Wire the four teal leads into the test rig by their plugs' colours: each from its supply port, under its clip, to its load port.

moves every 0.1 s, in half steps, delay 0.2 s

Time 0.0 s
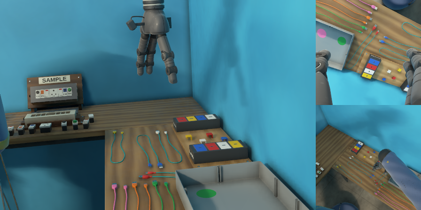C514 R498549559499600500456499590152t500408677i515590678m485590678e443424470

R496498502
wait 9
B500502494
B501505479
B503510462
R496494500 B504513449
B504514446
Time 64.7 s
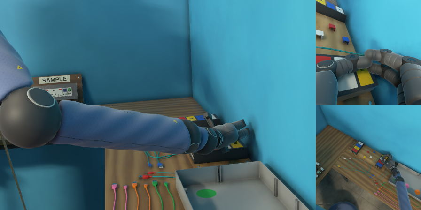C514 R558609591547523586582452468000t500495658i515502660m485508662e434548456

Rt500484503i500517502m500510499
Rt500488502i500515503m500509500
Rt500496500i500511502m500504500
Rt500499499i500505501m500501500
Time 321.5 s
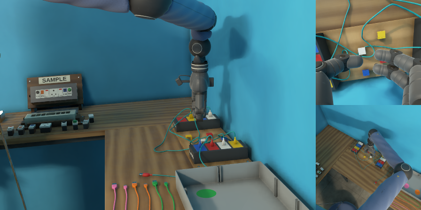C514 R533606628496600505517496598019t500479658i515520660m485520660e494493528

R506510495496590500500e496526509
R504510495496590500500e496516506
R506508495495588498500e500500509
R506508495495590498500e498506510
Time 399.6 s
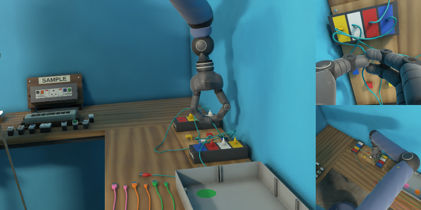C514 R541603608505599488401507512000t500491660i515504661m485505661e498465530

hold
R502502504497500499500
R507510505495500498500
R514518509489502497500
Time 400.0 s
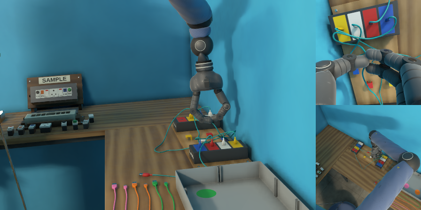C514 R541603608506599488401508512000t500491660i515504661m485505661e498465530

R518524509486502494500
R514528511484500495500
R512532510485500497500
R507532510487500496500
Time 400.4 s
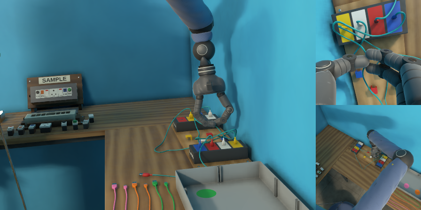C514 R544607609508598482401510512000t500491660i515504661m485505661e498468539

R505534509487500496500
R500534509487498497500
R498532510488498499500
R499522507492500497500
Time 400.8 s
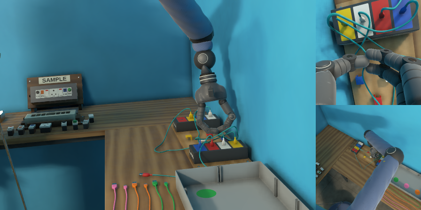C514 R546614610510595472402513511000t500490660i515504661m485505661e497474552

R498512505495500498500
R498504501
hold
R498496501499500498500
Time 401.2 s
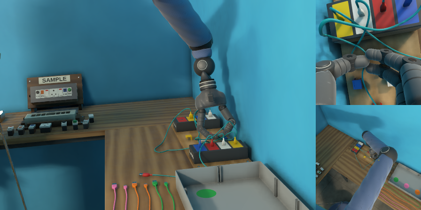C514 R547620612510593466402514510000t500490660i515504661m485505661e495479561

R496496502
hold
hold
hold
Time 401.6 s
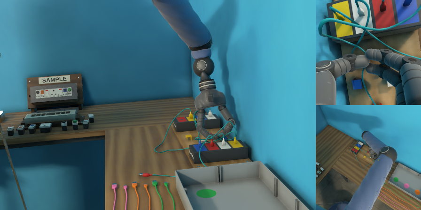C514 R547620612511593465402515510000t500490660i515504661m485505661e495479561

R498500501
R498502501
R496506502498500501500
R495510503
R495512503499500503500
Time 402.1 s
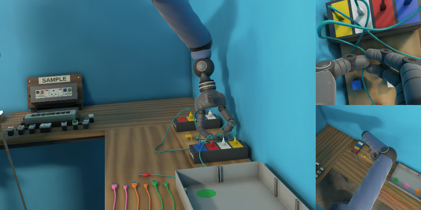C514 R547621612511593465402515510000t500490660i515504661m485505661e495480561

R495510503
R495508503498500501500
R496504502
hold
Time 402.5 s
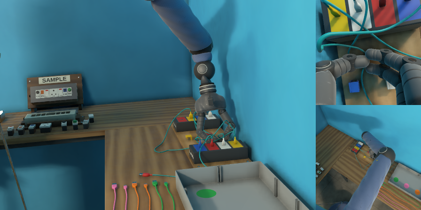C514 R546624612509593465401513510000t500490660i515504661m485505661e495482563

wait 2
R500498500500502500500
R503498501499504498500
R505496502498506496500
R506496504500506496500
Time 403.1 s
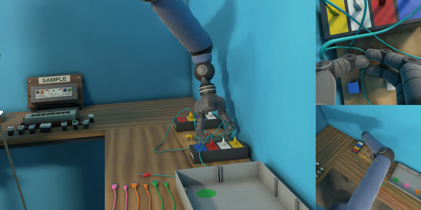C514 R546625612509593464401513510000t500490660i515504661m485505661e494483564

R508496503500508496500
R510496502499508494500
R511496503497508495500
R508496503498508496500
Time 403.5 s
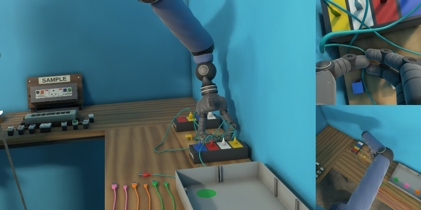C514 R548625612510593463402516515000t500490660i515504661m485505661e494484566

R505496504498506496500
R502496504500504496500
hold
hold
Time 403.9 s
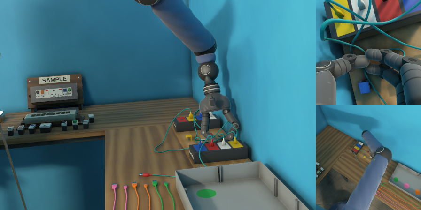C514 R550624613510592462404519520000t500490660i515504661m485505661e493485569

hold
hold
R496498500501502502500
R495500498503502505500
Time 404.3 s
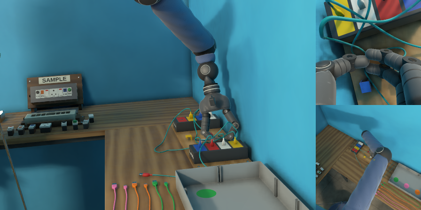C514 R551624613511592462404520521000t500490660i515504661m485505661e493485568

R495500498506504508500
R495500498509506509500e501506493
R496500497509510509500
R499500498508512507500
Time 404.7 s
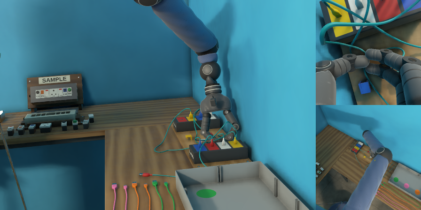C514 R550625613506593465404515523000t500490660i515504661m485505661e493486567

R499500498507514505500
R500500500505512504500
R504498498504510503500
R510498497504508503500
